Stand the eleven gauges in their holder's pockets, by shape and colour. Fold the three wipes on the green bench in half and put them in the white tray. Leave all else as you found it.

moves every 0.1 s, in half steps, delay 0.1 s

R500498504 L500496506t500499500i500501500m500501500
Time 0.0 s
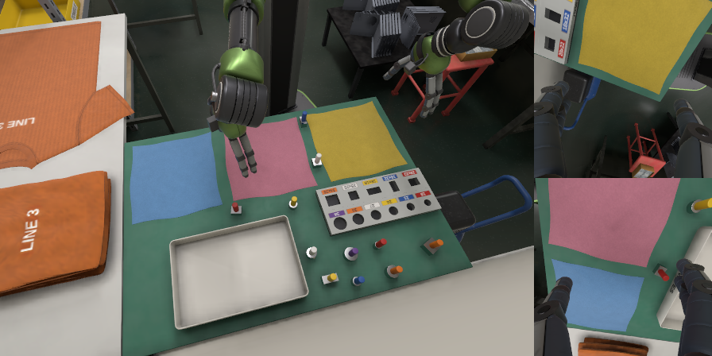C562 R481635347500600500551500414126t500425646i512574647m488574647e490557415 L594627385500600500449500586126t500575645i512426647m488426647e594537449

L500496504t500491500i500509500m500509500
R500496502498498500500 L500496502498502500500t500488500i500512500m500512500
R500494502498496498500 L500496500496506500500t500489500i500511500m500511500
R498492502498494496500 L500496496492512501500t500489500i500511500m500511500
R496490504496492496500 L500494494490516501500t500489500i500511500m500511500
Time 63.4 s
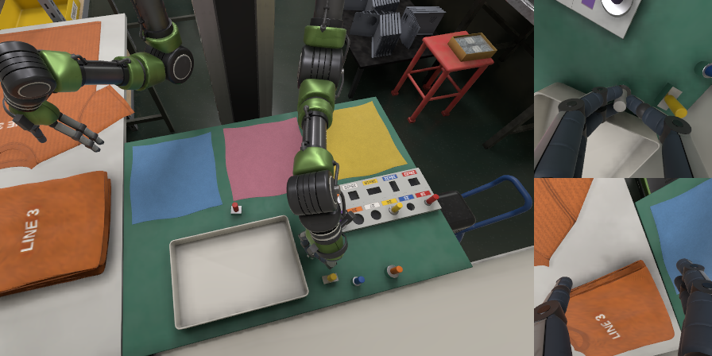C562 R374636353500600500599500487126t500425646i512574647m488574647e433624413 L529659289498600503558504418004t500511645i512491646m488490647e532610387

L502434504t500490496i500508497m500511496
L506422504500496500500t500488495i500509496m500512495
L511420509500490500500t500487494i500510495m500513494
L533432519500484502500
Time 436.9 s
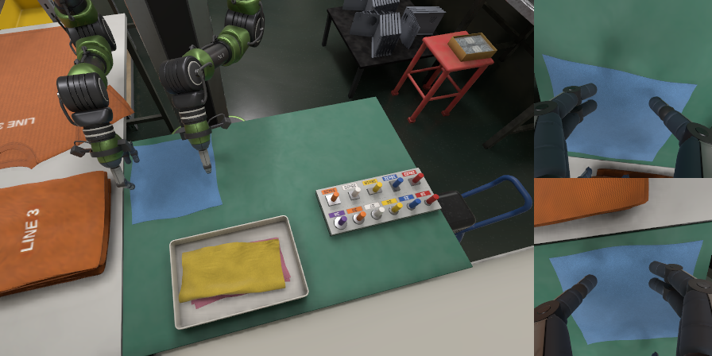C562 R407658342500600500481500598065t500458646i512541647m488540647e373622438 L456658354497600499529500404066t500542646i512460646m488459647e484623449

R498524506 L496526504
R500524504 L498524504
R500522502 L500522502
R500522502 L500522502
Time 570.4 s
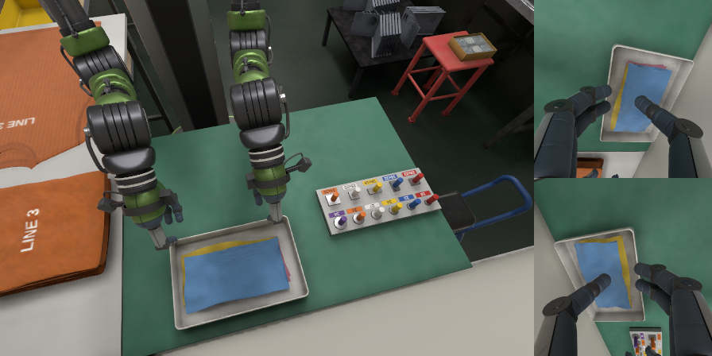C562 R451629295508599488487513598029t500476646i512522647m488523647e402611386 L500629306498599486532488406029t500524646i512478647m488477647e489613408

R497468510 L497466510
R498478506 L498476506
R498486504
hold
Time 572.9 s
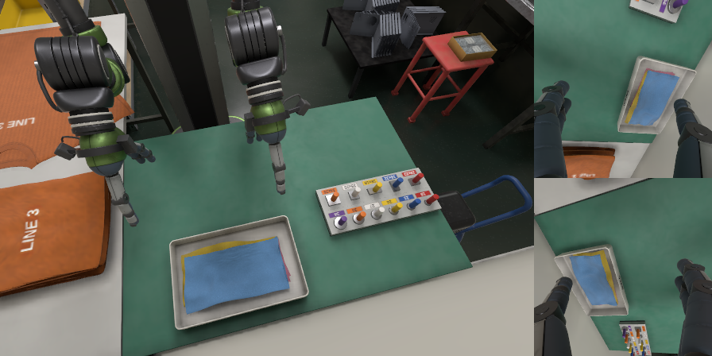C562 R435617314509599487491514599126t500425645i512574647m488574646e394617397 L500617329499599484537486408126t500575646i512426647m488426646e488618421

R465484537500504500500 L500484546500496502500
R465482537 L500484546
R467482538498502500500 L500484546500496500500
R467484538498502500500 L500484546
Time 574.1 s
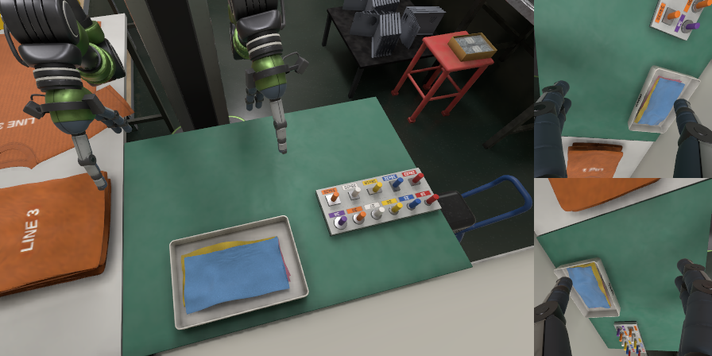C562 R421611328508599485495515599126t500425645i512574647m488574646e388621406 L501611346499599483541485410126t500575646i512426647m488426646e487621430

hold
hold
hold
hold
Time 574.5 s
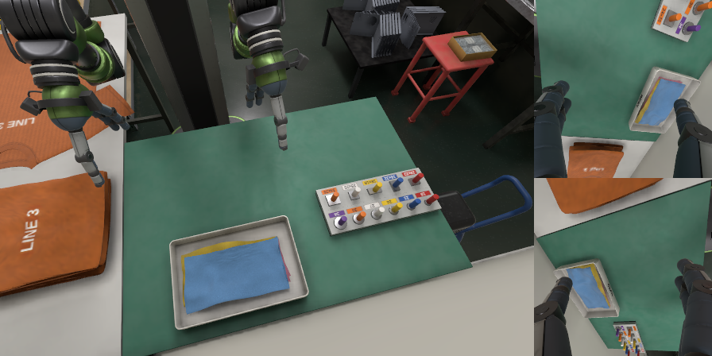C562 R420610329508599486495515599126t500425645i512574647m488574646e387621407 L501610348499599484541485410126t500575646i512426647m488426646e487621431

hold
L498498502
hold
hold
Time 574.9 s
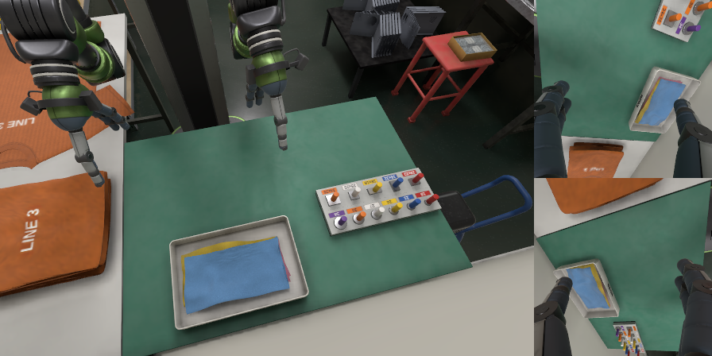C562 R420610329508599486495515599126t500425645i512574647m488574646e387621407 L501610348499599484541485410126t500575646i512426647m488426646e487621431

hold
hold
hold
hold
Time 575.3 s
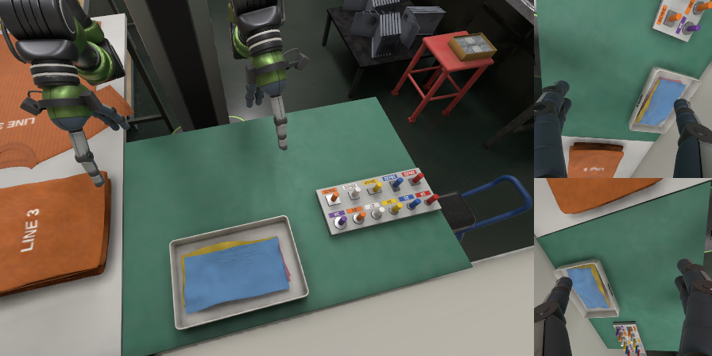C562 R420610329508599486495515599126t500425645i512574647m488574646e387621407 L501610348499599484541485410126t500575646i512426647m488426646e487621431

done
